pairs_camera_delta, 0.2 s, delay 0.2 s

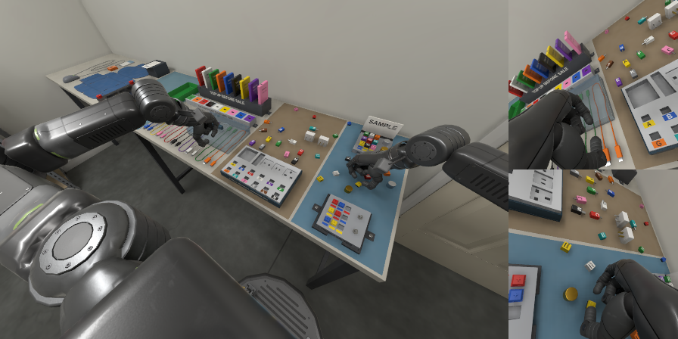R 335 39 541, 12 74 66, -36 -59 72, 11, tips 18 29 107, 17 65 108, 6 44 74, -10 40 66, -21 39 59. L -151 -99 581, 7 63 77, -43 72 -55, 10, tips 18 -29 106, 18 -65 108, 6 -43 74, -10 -40 66, -21 -39 59. Base. Head 37 46. Camera 500, -7 -63 -78

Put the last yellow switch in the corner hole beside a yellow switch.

R: position x=+15 y=+10 z=+26 rotation rx=-0.2 ry=-5.8 rz=-7.5 grip=+1 thumb thumb_x=+0 thumb_y=+0 thumb_z=+0 index index_x=+0 index_y=-1 index_z=+0 middle middle_x=+0 middle_y=+0 middle_z=+0 ring ring_x=+0 ring_y=+0 ring_z=+0 little little_x=+0 little_y=+0 little_z=+0 | L: position x=+0 y=+0 z=+0 grip=+1 thumb thumb_x=+0 thumb_y=+0 thumb_z=+0 index index_x=+0 index_y=+0 index_z=+0 middle middle_x=+0 middle_y=+0 middle_z=+0 ring ring_x=+0 ring_y=+0 ring_z=+0 little little_x=+0 little_y=+0 little_z=+0 | base forward=+0 left=+0 turn_left=+0.0
